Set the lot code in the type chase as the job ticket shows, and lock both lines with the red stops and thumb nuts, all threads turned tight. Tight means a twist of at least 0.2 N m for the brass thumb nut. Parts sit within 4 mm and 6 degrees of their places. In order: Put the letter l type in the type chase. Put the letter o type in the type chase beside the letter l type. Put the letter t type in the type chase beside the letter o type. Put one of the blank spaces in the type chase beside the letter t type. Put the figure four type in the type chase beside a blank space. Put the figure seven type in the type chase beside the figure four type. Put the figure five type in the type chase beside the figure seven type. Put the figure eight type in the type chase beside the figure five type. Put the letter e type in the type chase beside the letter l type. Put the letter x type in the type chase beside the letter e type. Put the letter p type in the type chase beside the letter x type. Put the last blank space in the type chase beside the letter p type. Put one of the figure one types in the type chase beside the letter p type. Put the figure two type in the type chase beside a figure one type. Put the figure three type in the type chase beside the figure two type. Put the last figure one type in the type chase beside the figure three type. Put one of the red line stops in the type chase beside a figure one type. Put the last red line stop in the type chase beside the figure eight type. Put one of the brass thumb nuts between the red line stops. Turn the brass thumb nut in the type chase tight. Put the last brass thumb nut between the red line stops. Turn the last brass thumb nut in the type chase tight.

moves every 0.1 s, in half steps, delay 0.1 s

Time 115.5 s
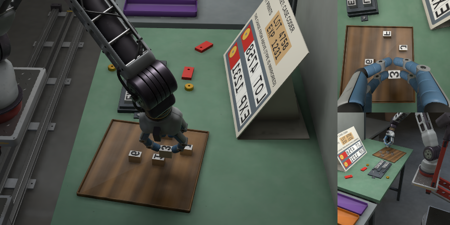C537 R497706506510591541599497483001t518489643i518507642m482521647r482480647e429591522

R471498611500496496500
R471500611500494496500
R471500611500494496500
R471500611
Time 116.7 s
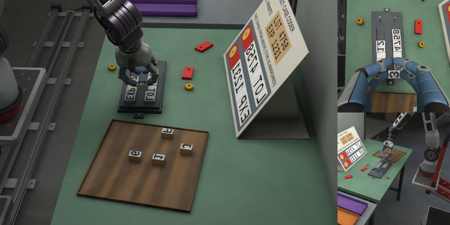C537 R479706575514590541599489493001t518489643i518507642m482521647r482480647e412575555

R472502609500494496500
R473514603500494496500
R476528593
R486540558
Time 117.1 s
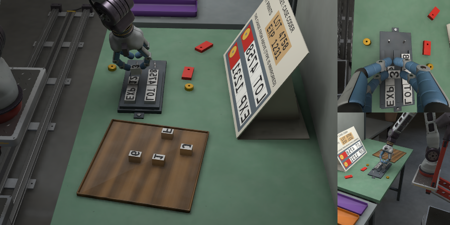C537 R473709596515590541599486496001t518489643i518507642m482521647r482480647e410575563

R495542522
R500530500
hold
hold
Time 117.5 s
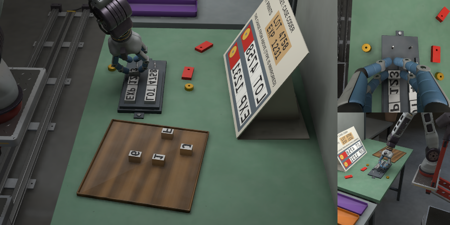C537 R473715599515590541599486496001t518489643i518507642m482521647r482480647e416577565

hold
R500502500501500498500
R497506501
R496508500
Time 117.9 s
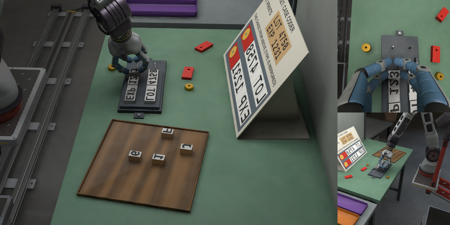C537 R473716599515590542599485496001t518489643i518507642m482521647r482480647e416577565

R496508500500502500500
R500506500500502504500
R503508499500500513500
R506510496500500518500
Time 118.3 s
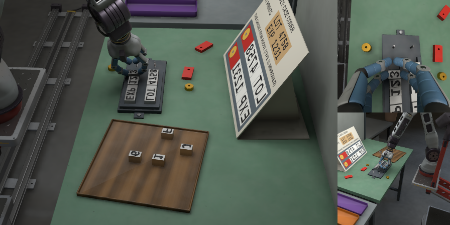C537 R472717599512590542599489495001t518489643i518507642m482522647r482481647e419578565

R509510496502500519500
R506508496501500516500
hold
hold
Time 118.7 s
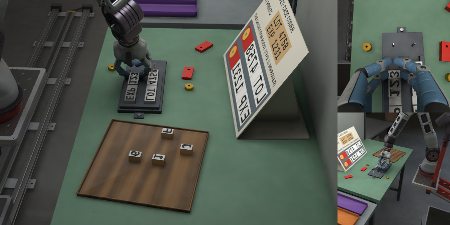C537 R473718598502591542600500495001t518489643i518507642m482522647r482481647e423580565

hold
Rt500499500i500501500m500486495r500513495
Rt500494502i500507502m500492498r500506498
Rt500487503i500516504m500501500r500497500
Rt500485503i500519504m500506500r500492500
Rm500506500r500492500
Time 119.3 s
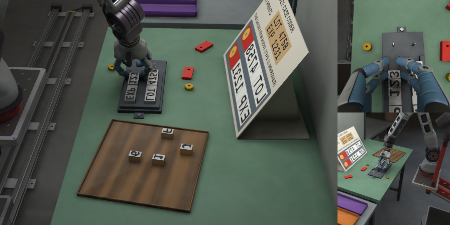C537 R473719598503591542600499495025t518478646i518519646m482523647r482478646e423580565

Rm500506500r500492500
Rt500498500m500503500r500493500
Rm500501500
R502492501r500497501
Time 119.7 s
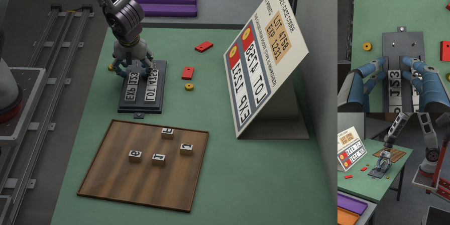C537 R473719598503591542600499495038t518473647i518527647m482528647r482470646e423580565

R500474500r500501500
R503458486r500503500
R511452452500502500500
R520460420500504500500
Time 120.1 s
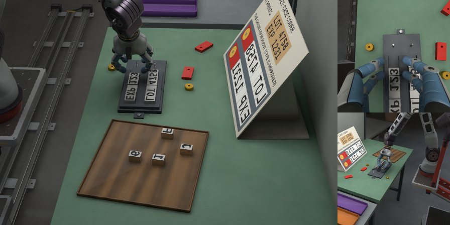C537 R474711594503591542600499495038t518473647i518527647m482528647r482472646e417577562

R524478400500506500500
R525494392499506502500
R524500389499504502500
R524500389500504500500
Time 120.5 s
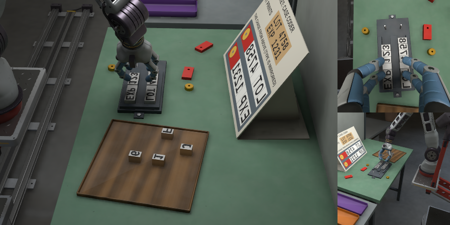C537 R479708575504591542600500491038t518473647i518527647m482528647r482472646e417577556

R524502389500506500500
R526500390497506501500
R526502390497506501500
R524500389
